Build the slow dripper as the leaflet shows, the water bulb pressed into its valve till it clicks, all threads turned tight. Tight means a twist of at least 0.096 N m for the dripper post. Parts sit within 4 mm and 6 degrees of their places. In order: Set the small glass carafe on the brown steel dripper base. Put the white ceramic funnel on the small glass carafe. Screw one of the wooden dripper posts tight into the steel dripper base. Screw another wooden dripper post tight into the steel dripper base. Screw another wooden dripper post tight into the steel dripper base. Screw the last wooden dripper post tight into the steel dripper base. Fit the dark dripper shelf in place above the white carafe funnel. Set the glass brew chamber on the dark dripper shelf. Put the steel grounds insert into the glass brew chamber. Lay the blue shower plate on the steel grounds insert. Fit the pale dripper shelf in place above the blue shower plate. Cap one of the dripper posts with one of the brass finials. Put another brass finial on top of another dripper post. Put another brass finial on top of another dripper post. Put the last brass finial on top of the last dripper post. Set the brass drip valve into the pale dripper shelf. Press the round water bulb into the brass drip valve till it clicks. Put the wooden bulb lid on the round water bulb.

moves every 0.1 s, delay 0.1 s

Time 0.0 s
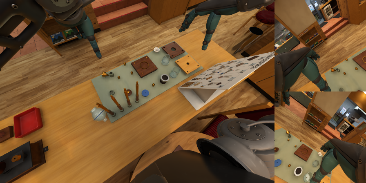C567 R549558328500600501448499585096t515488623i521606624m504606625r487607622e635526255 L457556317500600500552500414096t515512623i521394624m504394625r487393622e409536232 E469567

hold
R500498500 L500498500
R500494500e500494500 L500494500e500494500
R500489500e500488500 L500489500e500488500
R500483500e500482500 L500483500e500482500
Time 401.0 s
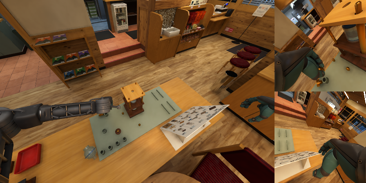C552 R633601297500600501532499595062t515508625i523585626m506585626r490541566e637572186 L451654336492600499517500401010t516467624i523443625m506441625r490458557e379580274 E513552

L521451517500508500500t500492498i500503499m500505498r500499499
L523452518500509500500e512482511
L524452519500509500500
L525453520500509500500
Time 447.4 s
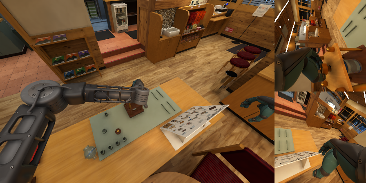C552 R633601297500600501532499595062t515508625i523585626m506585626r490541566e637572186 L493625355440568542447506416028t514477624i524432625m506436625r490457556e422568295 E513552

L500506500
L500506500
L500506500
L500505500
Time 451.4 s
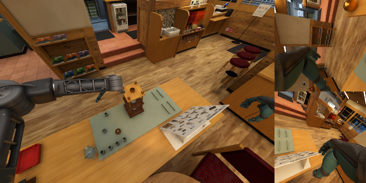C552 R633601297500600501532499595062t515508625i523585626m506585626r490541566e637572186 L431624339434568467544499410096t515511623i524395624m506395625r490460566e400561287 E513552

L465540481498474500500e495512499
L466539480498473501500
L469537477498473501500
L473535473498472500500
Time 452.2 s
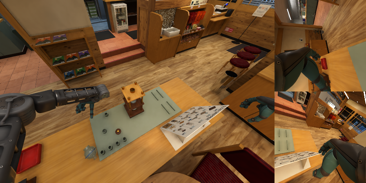C551 R632601299500600501532499595062t515508625i523585626m506585626r490541566e635572188 L407654319479564426595497470096t515511623i524395624m506395625r490460566e391574287 E513552

L500516456498471500500
L504515453498472500500
L507512450498472500500
L509510449498471500500
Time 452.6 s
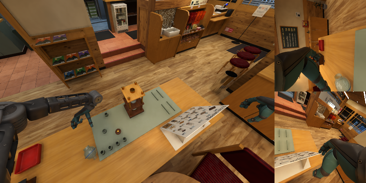C551 R632601299500600501532499595062t515508625i523585626m506585626r490541566e635572188 L407661300511562423599496512096t515511623i524395624m506395625r490460566e382579280 E513552

L511509448498471500500e472502473
L511510449497472500500
L510512455498473500500
L507515464498476500500
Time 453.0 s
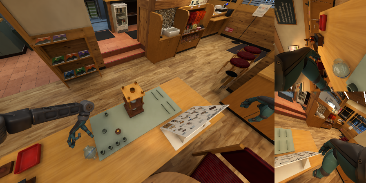C552 R633601297500600501532499595062t515508625i523585626m506585626r490541566e637573186 L414666276542560432586498551096t515511623i524395624m506395625r490460566e372580266 E513552

L504519478499480500500
L501520489499484500500
L500513497500491500500
L499505499
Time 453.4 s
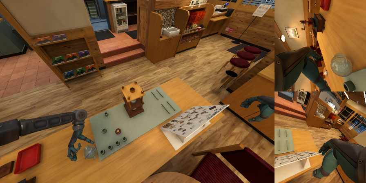C552 R633601297500600501532499595062t515508625i523585626m506585626r490541566e637572186 L417673266561559447566500575096t515511623i524395624m506395625r490460566e366582258 E513552

hold
hold
hold
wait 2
L501509501
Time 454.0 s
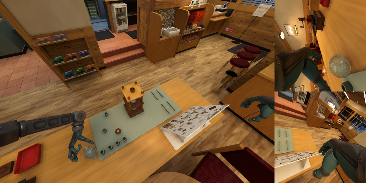C552 R633601297500600501532499595062t515508625i523585626m506585626r490541566e637572186 L417674266562559448564500577096t515511623i524395624m506395625r490460566e366582258 E513552

L501518501
L501523500
L500523500
L500524500
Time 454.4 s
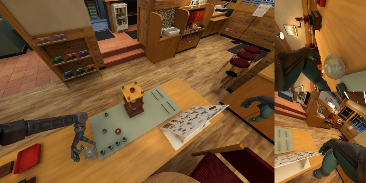C552 R633601297500600501532499595062t515508625i523585626m506585626r490541566e637572186 L417682266562559448564500577096t515511623i524395624m506395625r490460566e368585261 E513552

L500524500
L500522500500500500500
L500519500
L500511501
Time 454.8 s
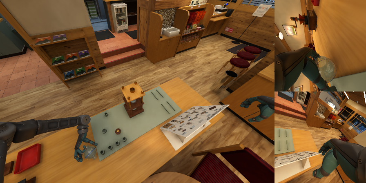C552 R633601297500600501532499595062t515508625i523585626m506585626r490541566e637572186 L417691266562559448564500577096t515511623i524395624m506395625r490460566e373590265 E513552

hold
hold
L500500500
Lt500495501i500507501m500506500
hold
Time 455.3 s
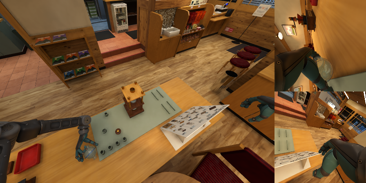C552 R633601297500600501532499595062t515508625i523585626m506585626r490541566e637572186 L417693266562559448564500577096t515511623i524395625m506395625r490460566e374592266 E513552

Lt500495500i500506500m500506500
Lt500494500i500504500m500506500
Lt500494500i500505500m500506500
Lt500494500i500505500m500506500
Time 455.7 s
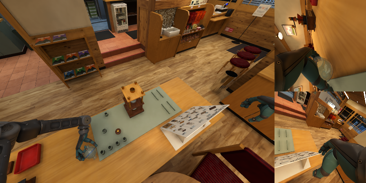C552 R633601297500600501532499595062t515508625i523585626m506585626r490541566e637572186 L417693266562559448564500577084t515503624i523404625m506404625r490460566e374592266 E513552

Lt500494500i500505500m500505500
Lt500494500i500505500m500505500
Li500502500m500502500
Lt500484501i500506501m500507500r500499498
Lt501474499i499511500m500512499r500500497
Lt501471499i499514501m500514499r500500497
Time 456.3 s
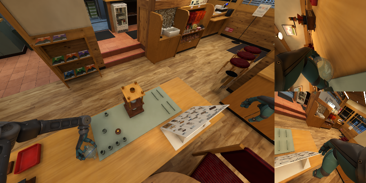C552 R633601297500600501532499595062t515508625i523585626m506585626r490541566e637572186 L417693266562559448564500577075t515498624i524408625m506408625r490459565e374592266 E513552

Li499515500m500515499r500500497
Lt502472498r500500497
L500498500r500500497
L500487500t502471498r500500497
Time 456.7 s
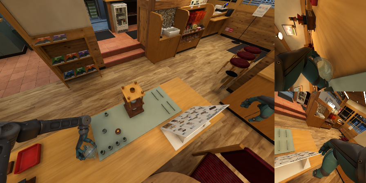C552 R633601297500600501532499595062t515508625i523585626m506585626r490541566e637572186 L417693266562559448564500577074t515498624i524409626m507408625r490460561e374592266 E513552

L500473501
L501459503501501500500r500499498
L504450505502503499500
L508447509504506499500
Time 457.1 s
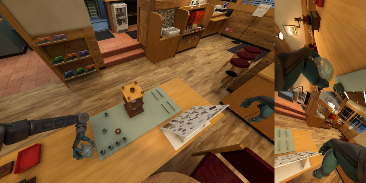C552 R633601297500600501532499595062t515508625i523585626m506585626r490541566e637572186 L418680267561560448565499576074t516498625i524409626m507408625r490459558e370587262 E513552

L511448513506508499500t500471498r500499498e492480492
L515451517508510499500
L519453521509512499500
L522456524511514499500
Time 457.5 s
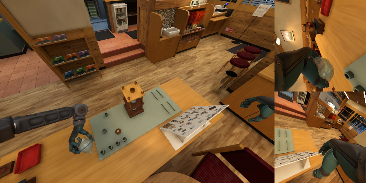C552 R633601298500600501532499595062t515508625i523585626m506585626r490541566e637572186 L423659273555565448574490566074t515498625i524409626m507408625r490458556e365579257 E513552

L525459527512516498500
L527462530514518498500
L528465532515519498500
L529466532515519498500
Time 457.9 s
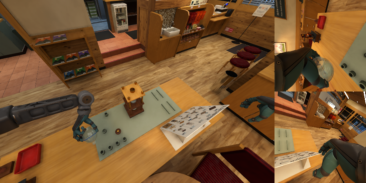C552 R633601297500600501532499595062t515508625i523585626m506585626r490541566e637572186 L433642285544574449588478543074t515497625i524409626m507408625r490458556e369574263 E513552

L530467532515519498500e524481525
L531468533516520498500e525471523
L531469534516520498500e526465520
L530470534516519498500e526469517
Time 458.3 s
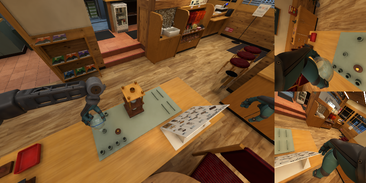C552 R633600297500600501532499595062t515508625i523585626m506585626r490541566e637572186 L445628299532584456595469510074t515497625i524409626m507408625r490458556e378565273 E513552

L531472534516519498500e525477515
L531474535516520498500e524482513
L532475536517520498500
L532477536517519498500
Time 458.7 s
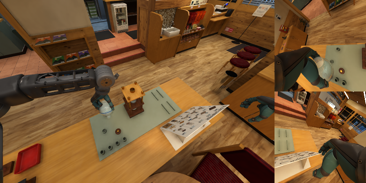C552 R633601297500600501532499595062t515508625i523585626m506585626r490541566e637572186 L458618314523592469592469475074t515497625i524409626m507408625r490458556e389555280 E513552

L533478536517519498500
L533480536516520498500
L533482537516520498500t502471498m499514498r500499500e521490507
L533483537516519498500e520491506
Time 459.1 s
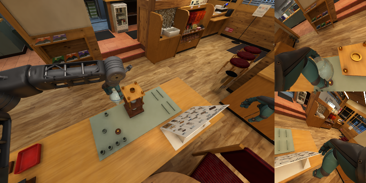C552 R633601297500600501532499595062t515508625i523585626m506585626r490541566e637572186 L472609330518597485579477443074t515497625i524409626m507408625r490458556e399550284 E513552

L533484537517519498500e516498506
L532485537516519497500
L530489535515518498500
L524499529513515498500
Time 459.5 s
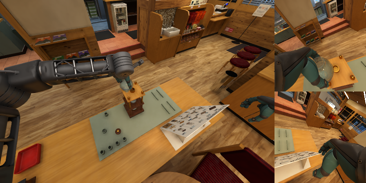C552 R633601297500600501532499595062t515508625i523585626m506585626r490541566e637572186 L486602346519598503559491420074t515498625i523409626m506408625r490457556e407548287 E513552

L518511521509511498500
L509521512505506498500
L504524505503502499500
L501516501
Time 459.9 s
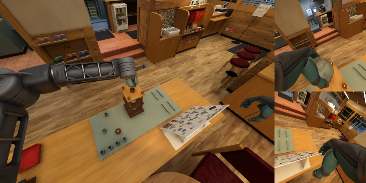C552 R633601297500600501532499595062t515508625i523585626m506585626r490541566e637572186 L492607354522597511547500412074t515498625i523409626m506409625r490457556e410551289 E513552

L500506500500500500500
hold
hold
L500500500
hold
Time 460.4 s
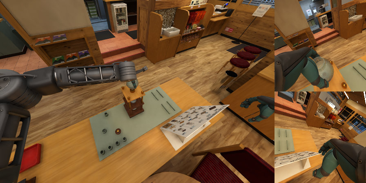C552 R633601297500600501532499595062t515508625i523585626m506585626r490541566e637572186 L492610354522597512547500412074t515498625i523409626m506409625r490457556e410553290 E513552

hold
L499501500500500499500
L499503500
L499504501500500499500e498499499
L499504501500500498500
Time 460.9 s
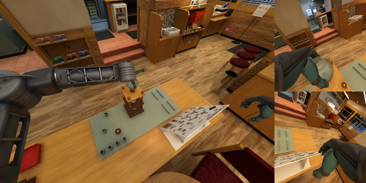C552 R633601297500600501532499595062t515508625i523585626m506585626r490541566e637572186 L492611355523597512547500412074t515498625i523409626m506409625r490457556e410554290 E513552

L499504500
L499505500
L500505500
L500505500
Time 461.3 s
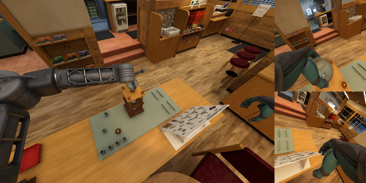C552 R633601297500600501532499595062t515508625i523585626m506585626r490541566e637572186 L492613355525596512547499412074t515498625i523409626m506409625r490457556e409554289 E513552

L500505500
L500505500
L500504500
L500504500
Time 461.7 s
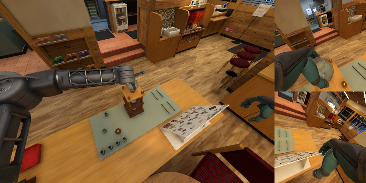C552 R633601297500600501532499595062t515508625i523585626m506585626r490541566e637572186 L492615355525596512547499412074t515498625i523409626m506409625r490457556e409555290 E513552

L500503500
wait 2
L500501500t502465496i499517500m500517498
L500502500t504448488i498526498m500526495
L500503500t504444485i498529497m499528494
L500504500
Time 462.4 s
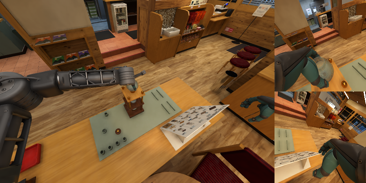C552 R633601298500600501532499595062t515508625i523585626m506585626r490541566e637572186 L492616355525596512547499412073t515497625i523409626m506409625r490457556e409556290 E513552

L499506500m499529494
L499507500
L499508499
L499510499
L499511499
L500512499
L500514499
L499515499
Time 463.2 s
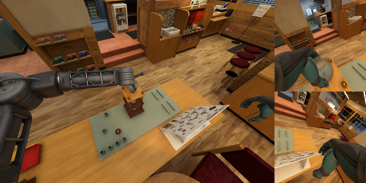C552 R633603296500600501532499595062t515508625i523585626m506585626r490541566e637575185 L492618354525596513547499412073t515497624i523410625m506409625r490457556e409558288 E513552

L499516498
L499517498
L499518498
L499519498
L499520498
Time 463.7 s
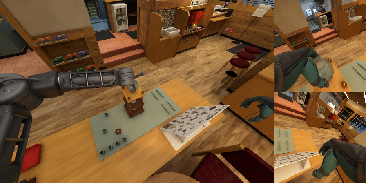C552 R633603296500600501532499595062t515508625i523585626m506585626r490541566e637575185 L492619354526596513547499412073t516498624i523410625m506410624r490457556e408559288 E513552

L499522498
L499523497
L500500498499500501500
hold
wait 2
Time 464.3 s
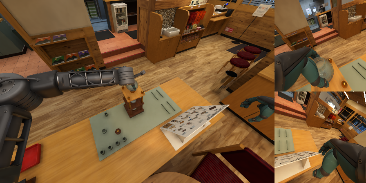C552 R633601297500600501532499595062t515508625i523585626m506585626r490541566e637572186 L492616355525596512547499412073t515497624i523410625m506409625r490457556e409557290 E513552

Lt505443485m500527495
hold
L500500500
hold
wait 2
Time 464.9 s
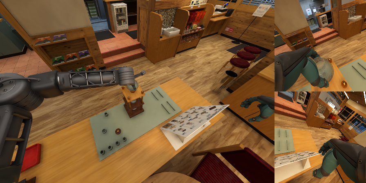C552 R633601297500600501532499595062t515508625i523585626m506585626r490541566e637572186 L492616355525596512547499411073t515497624i523410625m506409625r490457556e409557290 E513552

L500500500
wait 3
Lt503458493i499520499m499520497
Lt501488500i500506500m500506500
Lt500501500i500499500m500499500
Lt500503500i500497500m500497500
Lt500505499i500495500m500495500
Lt500515498i500487499m500484500r500502505
Lt500511499i500491500m500488500r500503506
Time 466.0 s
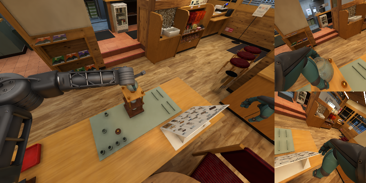C552 R633601297500600501532499595062t515508625i523585626m506585626r490541566e637572186 L492616355525596512547499412080t515501624i523407625m506406625r490457556e409557290 E513552

Lt500504500i500496500m500497500r500502508
Lt500496501i500502501m500504500
L500502499r500500504
L500503499500499501500
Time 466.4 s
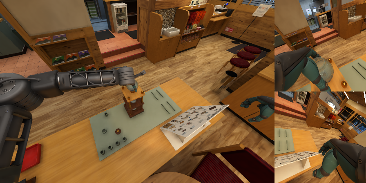C552 R633601297500600501532499595062t515508625i523585626m506585626r490541566e637572186 L492616355525596512547499411096t515510624i523398625m506397625r490460564e409557290 E513552

hold
L500500500499500500500
hold
L499500500500500500500
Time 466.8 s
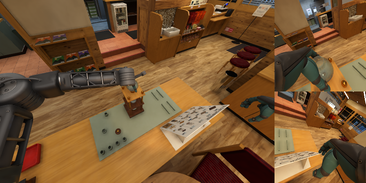C552 R633601297500600501532499595062t515508625i523585626m506585626r490541566e637572186 L492617355524596512547499412095t515508624i523399626m506398625r490460566e409557290 E513552

hold
L500497500
L500484500
L500470500
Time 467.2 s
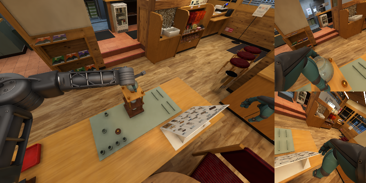C552 R633601297500600501532499595062t515508625i523585626m506585626r490541566e637572186 L492616355524596512547499412095t515508624i523399626m506398625r490460566e409557290 E513552

L499458499500501500500e497483495
L498455496500502501500e496480493
L493465488500503501500
L488481478500506502500
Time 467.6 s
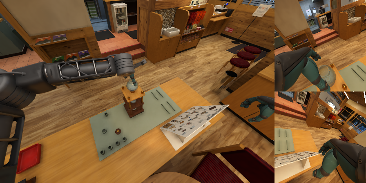C552 R633601297500600501532499595062t515508625i523585626m506585626r490541566e637572186 L491599353524596512545499411095t515508624i523399626m506398625r490460566e408550288 E513552

L482498467500510504500
L478510459500512505500e464502483
L476521456500513505500e463506481
L477527458500514505500
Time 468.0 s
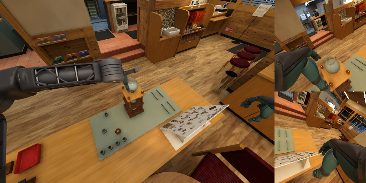C552 R633600297500600501532499595062t515508625i523585626m506585626r490541566e637572186 L483599338520598509532502405095t515508624i523399626m506398625r490460566e396549282 E513552

L479535463499514506500
L483541468499514506500
L486547473500514505500e482518489
L488550477500514505500
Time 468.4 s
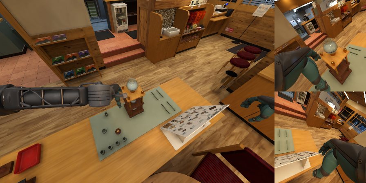C552 R633600297500600501532499595062t515508625i523585626m506585626r490541566e637572186 L475614323513599506512504401095t515508624i523399626m506398625r490460566e383556275 E513552

L489551480500514505500
L490552480500513505500
L490552480500513505500e493519495
L490552480500513505500e495517496
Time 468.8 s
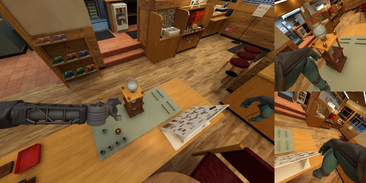C552 R633601297500600501532499595062t515508625i523585626m506585626r490541566e637572186 L470636314507600504491504400095t515508624i523399626m506398625r490460566e377564272 E513552

L489551480500513505500
Re500499500 L489551480500513505500e493525494
R500500500 L490552481500513505500e494526494
L491553483500513505500e498529495
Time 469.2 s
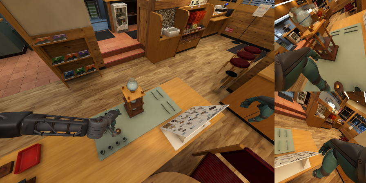C552 R633601297500600501532499595062t515508625i523585626m506585626r490541566e637572186 L465658306500600503472503404095t515508624i523399626m506398625r490460566e375573270 E513552

L494554487500513505500
L496552491500513505500
L498543495500511504500e507520503
L499532498500508503500e505518501
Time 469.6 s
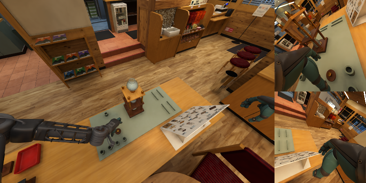C552 R633600298500600501532499595062t515508625i523585626m506585626r490541566e637572186 L462680301493600504454500411095t515508624i523399626m506398625r490460566e376583270 E513552

L500517499e503511500
Le501504500
hold
hold
